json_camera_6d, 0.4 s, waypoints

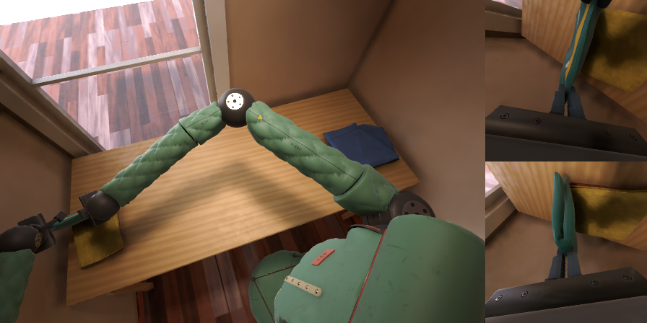R -567 181 808, -70 24 67, 40 91 10, 6. L -683 234 780, -39 8 92, 40 91 9, 7. Base. Camera 1001, 0 -47 -88
{"right": {"position": [-0.567, 0.181, 0.808], "rotation": [0.592, -0.338, 0.732, 0.400, 0.911, 0.097], "gripper": 0.006}, "left": {"position": [-0.683, 0.234, 0.780], "rotation": [0.828, -0.404, 0.390, 0.401, 0.911, 0.094], "gripper": 0.007}, "base": [0.000, 0.000, 0.000]}

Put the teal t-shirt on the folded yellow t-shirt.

{"right": {"position": [-0.534, 0.292, 0.849], "rotation": [0.559, -0.477, 0.678, 0.359, 0.877, 0.321], "gripper": 0.007}, "left": {"position": [-0.649, 0.346, 0.822], "rotation": [0.818, -0.458, 0.347, 0.359, 0.879, 0.314], "gripper": 0.006}, "base": [0.000, 0.000, -0.001]}
